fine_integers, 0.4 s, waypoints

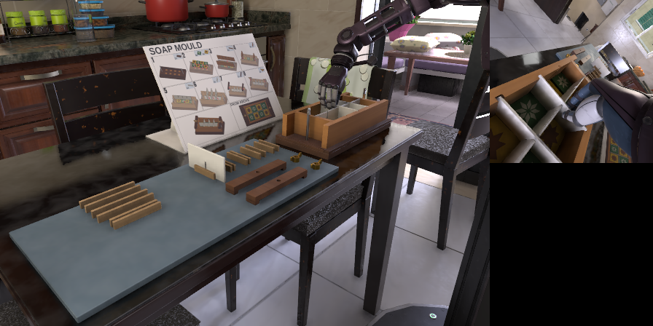R 152 -493 844, 4 -3 -100, 79 62 2, 0, tips 14 33 104, 17 45 105, 7 43 105, -10 41 102, -23 41 92. Base. Camera 719 471 1166, -27 -87 -42, -96 30 -1
15236,-49264,84408,13519,27830,-73,0,1386,3340,10440,1735,4476,10529,692,4333,10499,-993,4122,10166,-2324,4076,9215,0,0,0

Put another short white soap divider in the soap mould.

15220,-49269,84282,13530,27829,-80,909,1377,2651,10424,1711,5190,10544,817,4999,10579,-996,4841,10169,-2320,4893,9213,0,-5,1
